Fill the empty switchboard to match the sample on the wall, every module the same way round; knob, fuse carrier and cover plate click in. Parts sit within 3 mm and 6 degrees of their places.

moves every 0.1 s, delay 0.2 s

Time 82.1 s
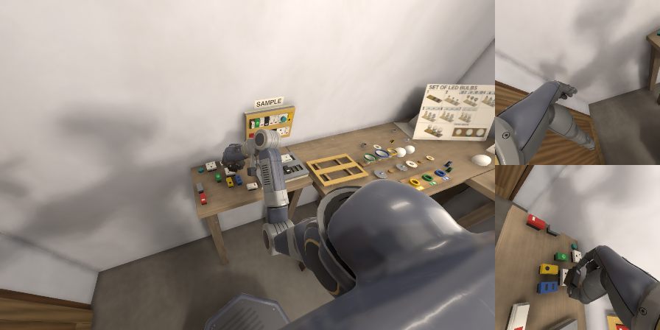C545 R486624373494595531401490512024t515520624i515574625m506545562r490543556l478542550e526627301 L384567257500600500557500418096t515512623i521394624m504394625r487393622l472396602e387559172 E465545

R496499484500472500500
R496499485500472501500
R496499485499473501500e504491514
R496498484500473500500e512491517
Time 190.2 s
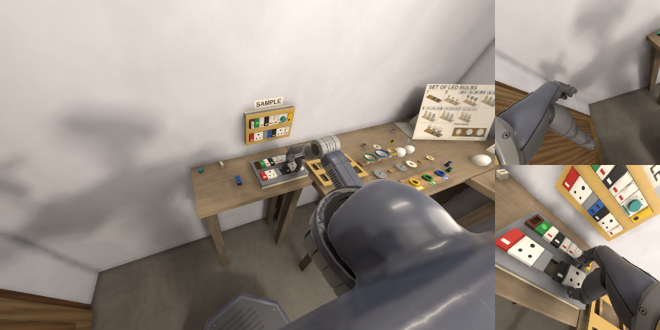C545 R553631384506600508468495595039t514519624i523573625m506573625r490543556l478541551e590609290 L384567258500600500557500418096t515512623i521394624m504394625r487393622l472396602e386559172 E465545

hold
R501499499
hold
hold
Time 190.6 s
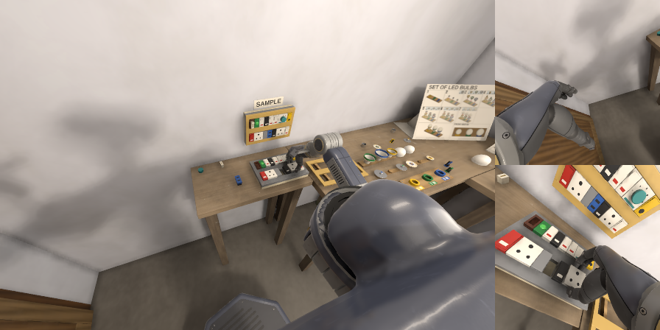C545 R554633384500600500468500595039t515519625i523573625m506573625r490543556l478541551e591608292 L384567258500600500557500418096t515512623i521394624m504394625r487393622l472396602e386559172 E465545

R500503499t501509498i500496499m500496499
R500506499t499500500i500499500m500499500
R500505499t500498500i500501500m500502500
Rt500498500i500503500m500503500
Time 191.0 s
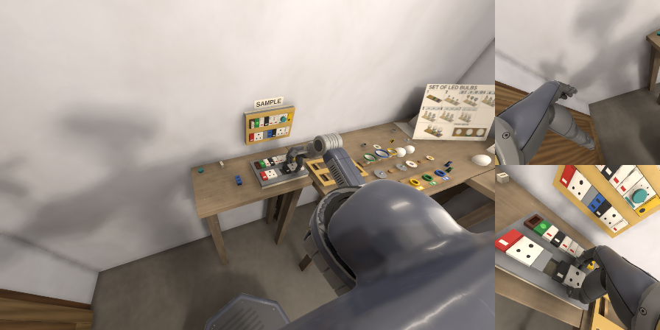C545 R554634384500600500468500595040t515518625i524573625m506573625r490543556l478541551e591608292 L384567258500600500557500418096t515512623i521394624m504394625r487393622l472396602e386559172 E465545

Rt500497500i500504500m500504500
Rt501495500i500506500m500505500r500499502l500499501
Rt501495500i500504500m500505500r500500504l500499504
Rt501495500m500505500r500499504l500499503
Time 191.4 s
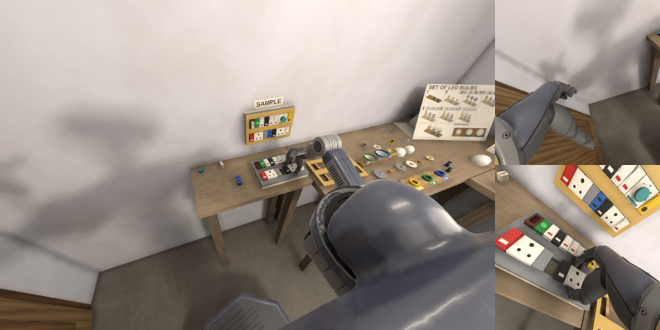C545 R554634384500600500468500595045t515517624i524577625m506576625r490543556l478541551e590609292 L384567258500600500557500418096t515512623i521394624m504394625r487393622l472396602e386559172 E465545

R501496499r500497504l501499505
R501488499r500497504l501499504
R495481499t500501500m500499500r500499504l501499504
R484480496r500501503e504490510
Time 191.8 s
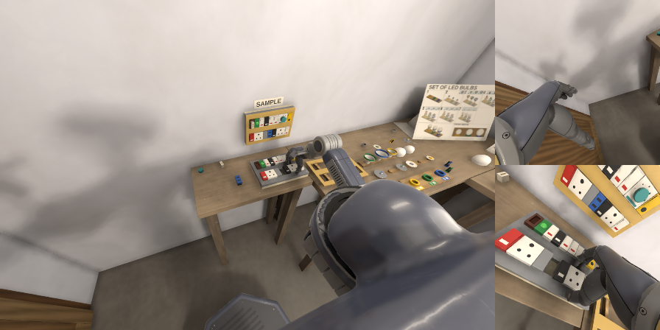C545 R554633384500600500468500595054t516512624i524580625m506582625r490541561l478540556e590608292 L384567258500600500557500418096t515512623i521394624m504394625r487393622l472396602e386559172 E465545

R471484492m500498500r500500502
R459493489r500500502l500500501
R452499488t499501500
R450501488e487503518
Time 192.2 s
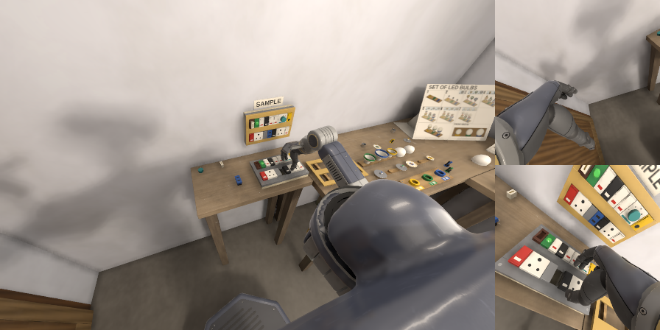C545 R545626382500600500468500595052t516513624i524580625m506580625r490540565l479539559e591605296 L384567258500600500557500418096t515512623i521394624m504394625r487393622l472396602e386559172 E465545

R451501488500499500500e486501520
R451501488e483501521
R451501488e480501523
R451502488e478501524
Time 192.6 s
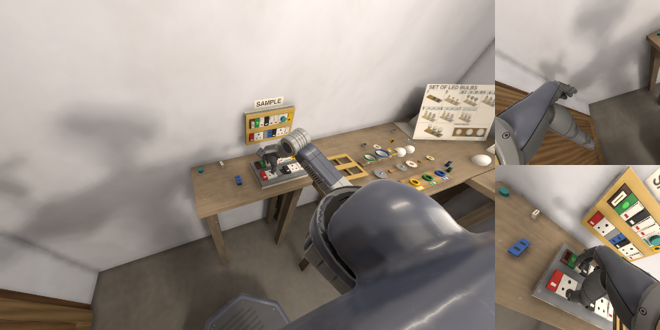C545 R522627377500600500468500595051t515513624i524580625m506580625r490540566l479539560e585607303 L384567258500600500557500418096t515512623i521394624m504394625r487393622l472396602e386559172 E465545

R454502488e476500523
R459501490e477499520
R466503491500499500500e480500516
R475508493
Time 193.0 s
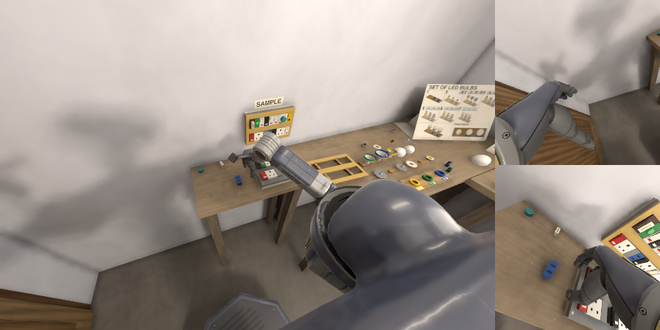C545 R501628372500600500468500595051t515514624i524580625m506580625r490540566l479539560e576607314 L384567257500600500557500418096t515512623i521394624m504394625r487393622l472396602e386559172 E465545

R485510496
R494510498500500501500
R500507499
R502503500
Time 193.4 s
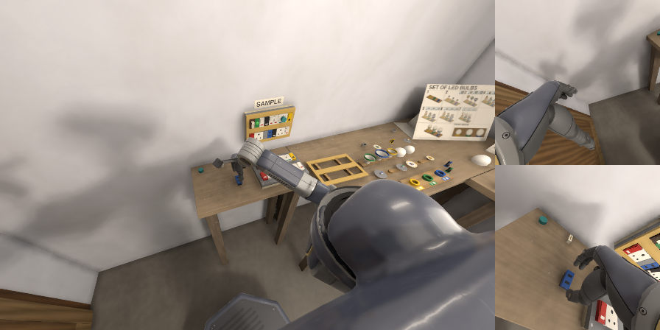C545 R492630370501600500467500594051t515514624i524580625m506580625r490540566l479539560e569608318 L384567257500600500557500418096t515512623i521394624m504394625r487393622l472396602e387559172 E465545

hold
hold
hold
R501504500
R501509501
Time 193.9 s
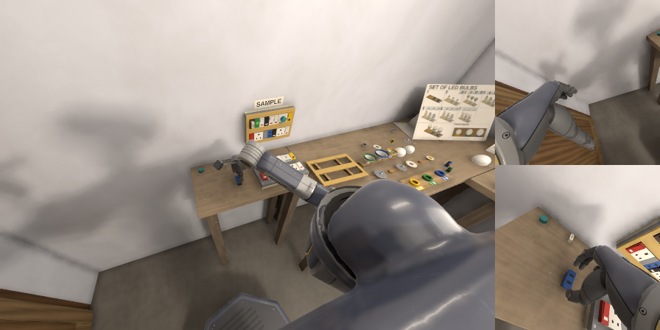C545 R491633370500600500467500594051t515514624i524580625m506580625r490540566l479539560e569609317 L384567257500600500557500418096t515512623i521394624m504394625r487393622l472396602e386559172 E465545

R501512501
R501511500
R501509499
R501505499
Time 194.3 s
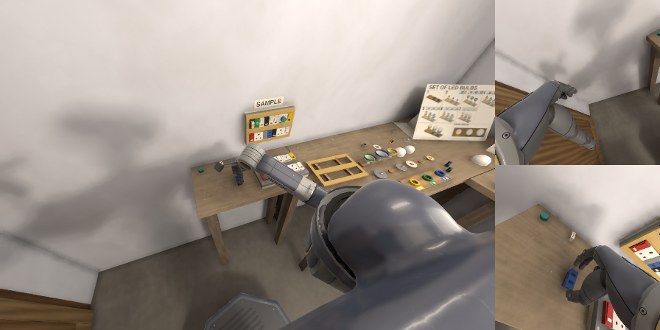C545 R491636370500600500467500594051t515514624i524580625m506580625r490540566l479539560e569611315 L384567257500600500557500418096t515512623i521394624m504394625r487393622l472396602e386559172 E465545

hold
R501500500
hold
hold
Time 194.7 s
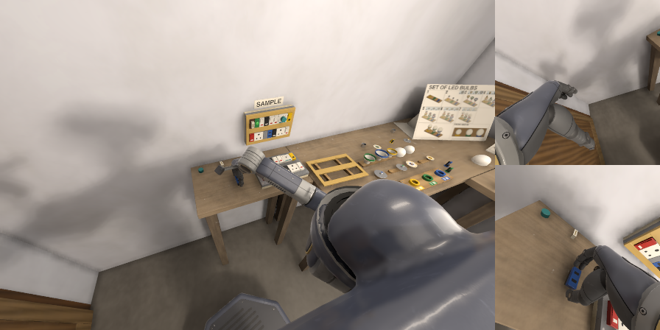C545 R491639370500600500467500594051t515514624i524580625m506580625r490540566l479539560e569612314 L384567257500600500557500418096t515512623i521394624m504394625r487393622l472396602e386559172 E465545

Rt500504500i500496500m500496500
Rt500505500i500495500m500495500
Ri500495500m500495500
Rt500504500i500495500m500495500
Rt500504500i500495500m500495500
Rt500501500i500499500m500499500
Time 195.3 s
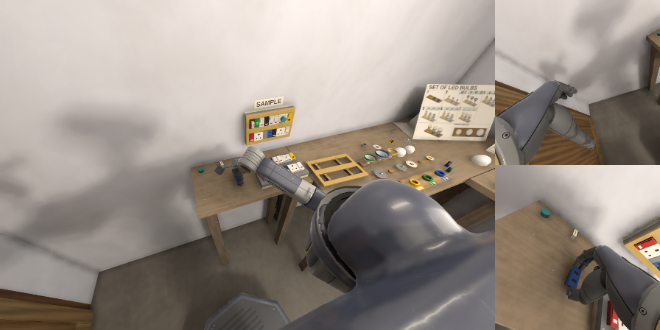C545 R491639370500600500467500594043t515517624i524576625m506576625r490540566l479539560e569612314 L384567257500600500557500418096t515512623i521394624m504394625r487393622l472396602e386559172 E465545

Rt501507499i500498500m500498499r500500499l500500499
Rt501514497i499495499m500495498r500500497l501500497
Rt501518496i499492498m500492497
Rr500500497
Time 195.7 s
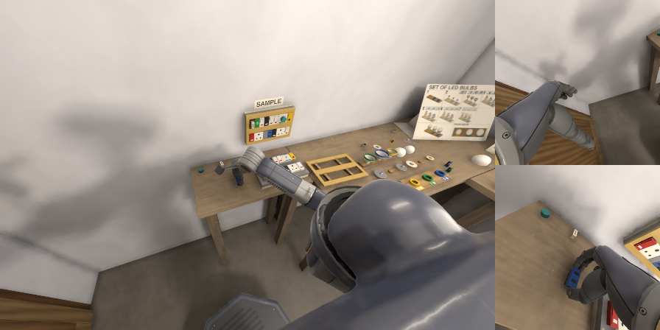C545 R491639370500600500467500594041t515518625i524574626m506574625r490540565l479539559e569612314 L384567257500600500557500418096t515512623i521394624m504394625r487393622l472396602e386559172 E465545

Rt501517497i499490498m499490498r500500497l501500497
Rm499491498
Rr500500497
R501498499i499491499r500500497l500500498
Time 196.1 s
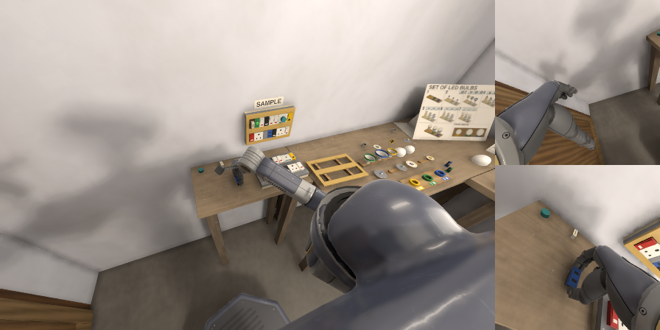C545 R491639370500600500467500594039t515519624i524573625m506573625r490540562l479539556e569612314 L384567257500600500557500418096t515512623i521394624m504394625r487393622l472396602e386559172 E465545

R501490499e501494506
R501481499e501490511
R501475500t501518496r499501498l500501498e500488512
R505474500e501488511
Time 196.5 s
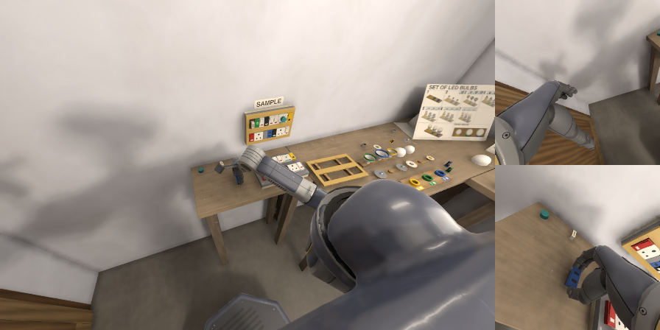C545 R492636370500600500467500594039t515519624i523573626m506573625r491540559l479539553e569611315 L384567257500600500557500418096t515512623i521394624m504394625r487393622l472396602e386559172 E465545

R517477502501500499500
R531482504502500498500
R542489506503500498500r500502499l500501499
R548494507503500497500e527499477
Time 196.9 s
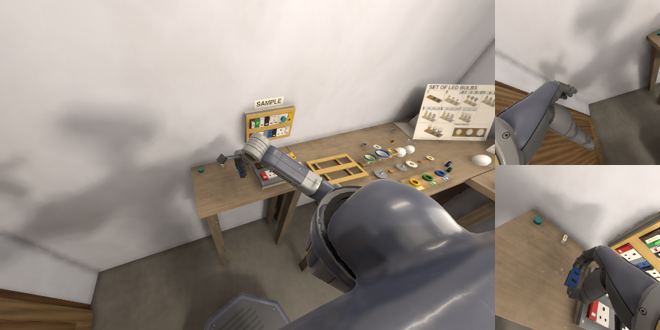C545 R497626371501600501467499594039t515519624i523573626m506573625r490541557l479540552e571606318 L384567257500600500557500418096t515512623i521394624m504394625r487393622l472396602e387559172 E465545

R550496508503500497500e527498475
R550497508503500497500e524500473
R548498507503500497500e521501473
R545498507504501497500e517500475
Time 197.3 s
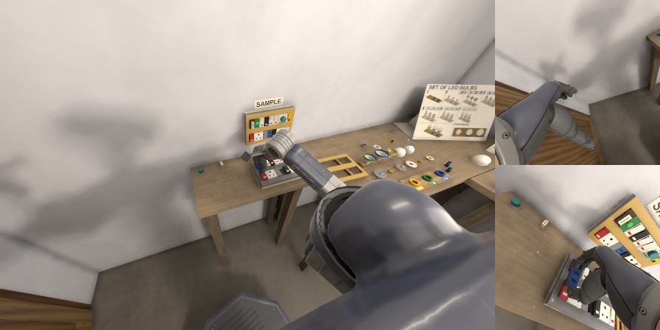C545 R518623375505600506467496594039t515519624i523573626m506573625r490542556l478541551e582606309 L384567257500600500557500418096t515512623i521394624m504394625r487393622l472396602e386559172 E465545

R540500506503501497500e513500478
R533503504502500498500e509501481
R520509503e504505485
R509515501e499507489
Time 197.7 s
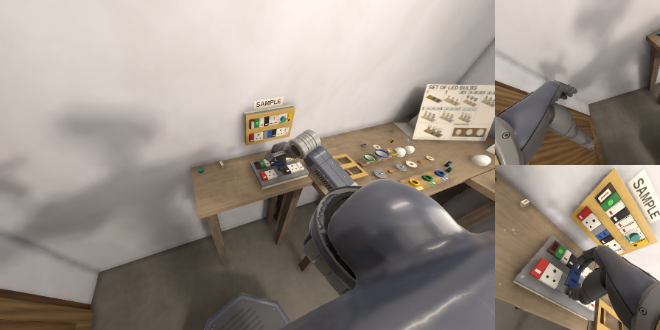C545 R537623378509599511467493594039t515519624i523573626m506573625r490542556l478541551e590606298 L384567258500600500557500418096t515512623i521394624m504394625r487393622l472396602e386559172 E465545

R503514500e498507492
R501510499
R500505499
hold
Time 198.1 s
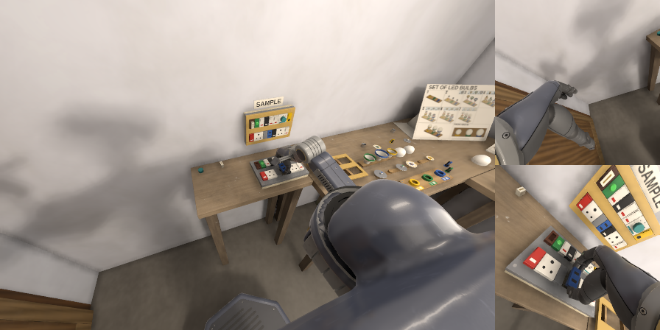C545 R541629379510599511467493594039t515519624i523573626m506573625r490542556l478541551e590609292 L384567258500600500557500418096t515512623i521394624m504394625r487393622l472396602e386559172 E465545

hold
R500501500
R501503501
R501503501
R500502500
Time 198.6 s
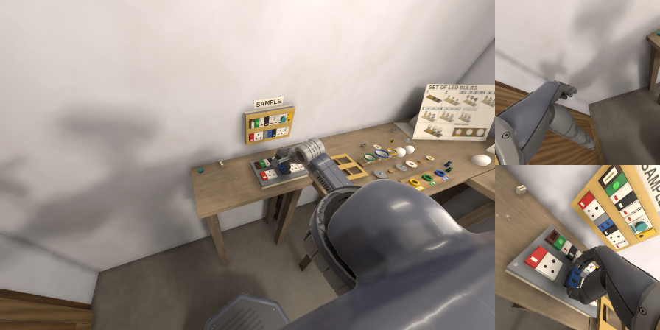C545 R541630379510599511467493594039t515519624i523573626m506573625r490542556l478541551e590609292 L384567258500600500557500418096t515512623i521394624m504394625r487393622l472396602e386559172 E465545

R499501498
R498501497
R499500497
R500500497499500501500
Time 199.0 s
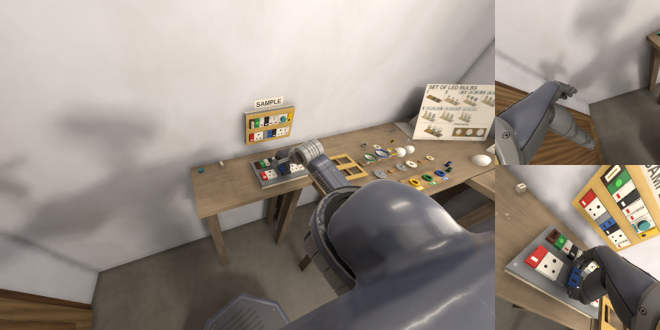C545 R541631379510599511467493594039t515519624i523573626m506573625r490542556l478541551e589610291 L384567258500600500557500418096t515512623i521394624m504394625r487393622l472396602e386559172 E465545

R502501499497500503500
R503502501494500505500
R503503502492500506500
R503503502493500506500
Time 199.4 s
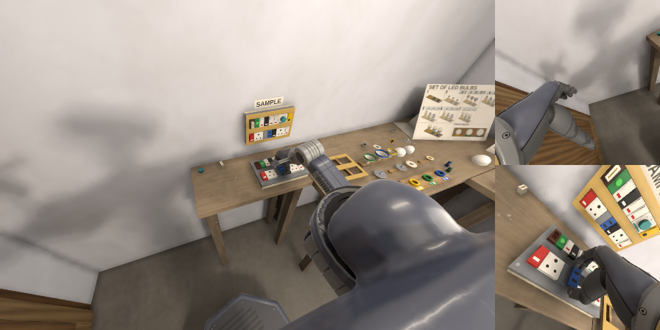C545 R540632379508599509467494594039t514520624i523573626m506573625r490542556l478541551e589610291 L384567258500600500557500418096t515512623i521394624m504394625r487393622l472396602e386559172 E465545

hold
R501501500499500501500
hold
hold
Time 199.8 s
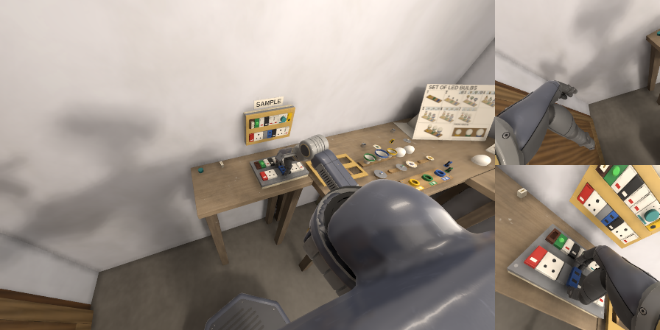C545 R541632380500600501467500595039t514519624i523573626m506573625r490542556l478541551e589609294 L384567258500600500557500418096t515512623i521394624m504394625r487393622l472396602e386559172 E465545

R500505499t501513498i500493498m500493498
R500508499t500504500i500498500m500498500
R500507499t500499500i500501500m500501500
R500505499t500498500i500502500m500502500
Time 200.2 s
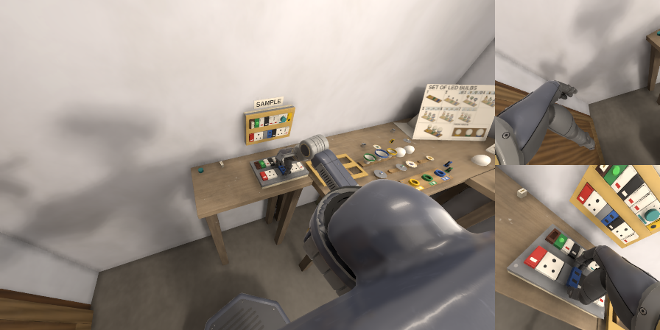C545 R541633380500600500467500595039t514519624i523573626m506573625r490542556l478541551e589609293 L384567258500600500557500418096t515512623i521394624m504394625r487393622l472396602e386559172 E465545

Rt500497500i500504500m500504500
R501500499t500496500i500505500m500505500
R501495499t501495500i500506500m500505500r500500503l500500503
R501488500i500506500m500505500r500499504l500499503e505492505
